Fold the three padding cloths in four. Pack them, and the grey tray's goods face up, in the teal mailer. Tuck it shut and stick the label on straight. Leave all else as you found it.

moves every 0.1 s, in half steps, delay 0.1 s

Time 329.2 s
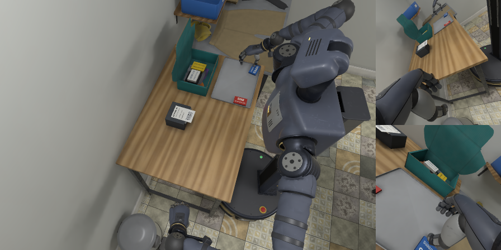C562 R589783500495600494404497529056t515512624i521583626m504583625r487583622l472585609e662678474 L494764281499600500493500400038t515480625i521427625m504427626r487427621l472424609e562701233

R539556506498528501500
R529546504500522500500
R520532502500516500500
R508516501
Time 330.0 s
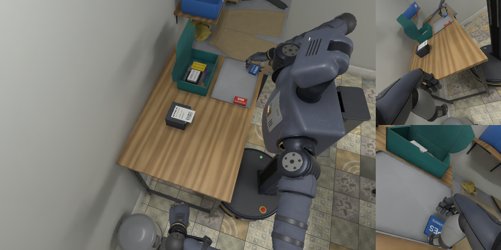C562 R597795501493600494413497549056t515512624i521583626m504583625r487583622l472585609e666687470 L494764281499600500493500400038t515480625i521427625m504427626r487427621l472424609e563701233

R500504500499500498500
R500508500
R498510501
R498512501
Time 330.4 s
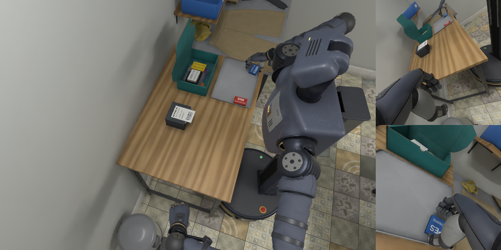C562 R597797501493600493413498549056t515512624i521583626m504583625r487583622l472585609e666688471 L494764281499600500493500400038t515480625i521427625m504427626r487427621l472424609e563701233

R500512500502500499500
R500510500
R500510500
R500510500499500498500
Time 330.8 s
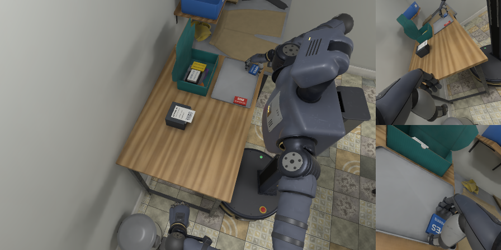C562 R597800501494600494413498549056t515512624i521583626m504583625r487583622l472585609e665690472 L494764281499600500493500400038t515480625i521427625m504427626r487427621l472424609e563701233

R500508500
hold
hold
R500500500t500501500m500499500r500499500
Rt500505500i500495500m500495500r500495500l500495500
